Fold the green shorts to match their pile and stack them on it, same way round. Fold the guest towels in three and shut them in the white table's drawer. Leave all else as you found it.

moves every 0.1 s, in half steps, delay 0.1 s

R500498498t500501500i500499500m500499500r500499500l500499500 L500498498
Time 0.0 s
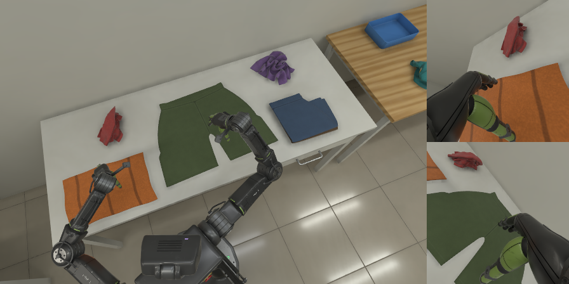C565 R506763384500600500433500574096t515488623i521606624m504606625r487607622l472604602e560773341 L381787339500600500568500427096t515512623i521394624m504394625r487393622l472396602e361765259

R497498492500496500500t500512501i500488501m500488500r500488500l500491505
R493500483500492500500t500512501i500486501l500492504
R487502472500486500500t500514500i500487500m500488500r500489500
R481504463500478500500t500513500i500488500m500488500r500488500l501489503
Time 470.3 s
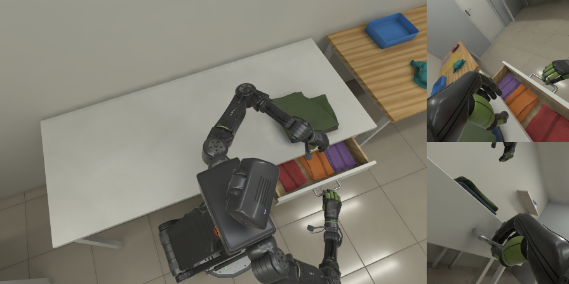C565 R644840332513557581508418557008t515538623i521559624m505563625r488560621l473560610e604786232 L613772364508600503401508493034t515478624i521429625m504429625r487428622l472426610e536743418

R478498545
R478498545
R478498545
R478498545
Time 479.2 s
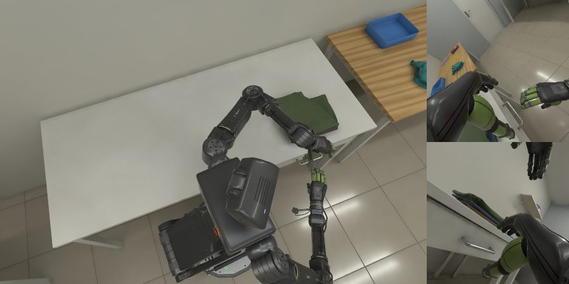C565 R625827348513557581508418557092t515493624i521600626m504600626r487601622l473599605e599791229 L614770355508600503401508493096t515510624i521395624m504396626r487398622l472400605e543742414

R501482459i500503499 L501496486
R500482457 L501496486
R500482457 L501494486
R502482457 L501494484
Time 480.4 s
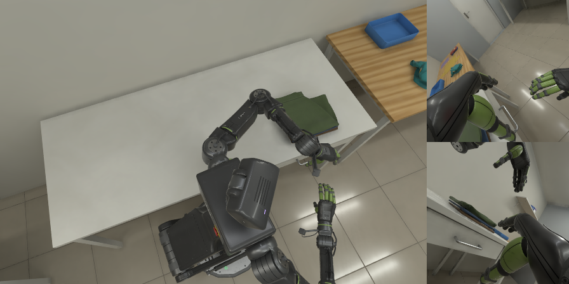C565 R626818324513557581508418557096t515488623i521605625m504606625r487606622l472605602e597779207 L616768346508600503401508493096t515512623i521395625m504394625r487393622l473398604e550741408

L498498500
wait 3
R498498502
R496498503
hold
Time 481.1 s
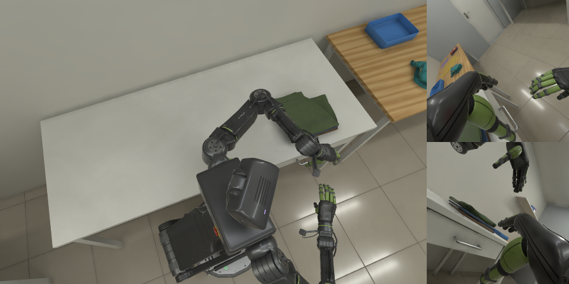C565 R627817323513557581508418557096t515488623i521605625m504606625r487606622l472605602e598779207 L616769346508600503401508493096t515512623i521395625m504394625r487393622l473398604e551741408

hold
hold
hold
hold
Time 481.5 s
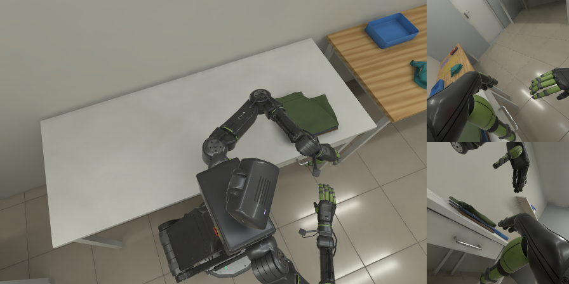C565 R626817324513557581508418557096t515488623i521605625m504606625r487606622l472605602e597779207 L616769346508600503401508493096t515512623i521395625m504394625r487393622l473398604e551741408

hold
hold
hold
hold
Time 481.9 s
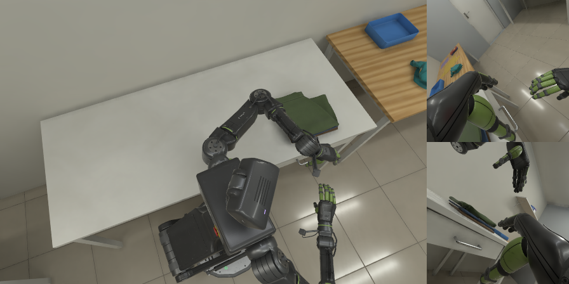C565 R626817324513557581508418557096t515488623i521605625m504606625r487606622l472605602e597779207 L616769346508600503401508493096t515512623i521395625m504394625r487393622l473398604e551741408

hold
hold
hold
hold
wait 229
done
